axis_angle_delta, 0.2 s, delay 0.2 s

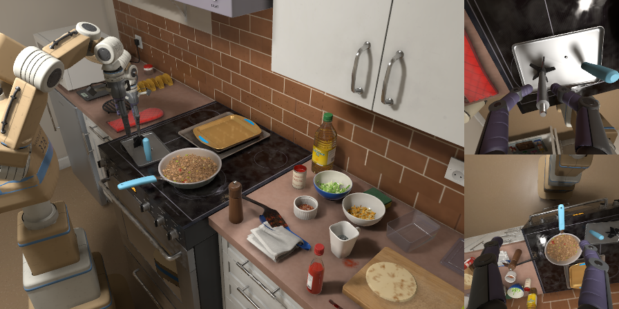R 365 -185 1324, 0 0 -100, 0 100 0, 126, tips 0 -74 146, 0 74 147. L 477 313 1058, 1 0 -100, -1 -100 0, 29, tips 0 23 146, 0 -23 147. Base. Camera 241 -1374 1946, 32 77 -56, 91 -41 -3

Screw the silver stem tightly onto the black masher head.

right position: 0.0 0.0 0.0
left position: 0.0 0.0 0.3; rotation: 0.00 0.00 1.00 53.5; gripper: 3.0; thumb: 0.0 0.0 0.0; index: 0.0 -0.1 0.0
base: 0.0 0.0 0.0
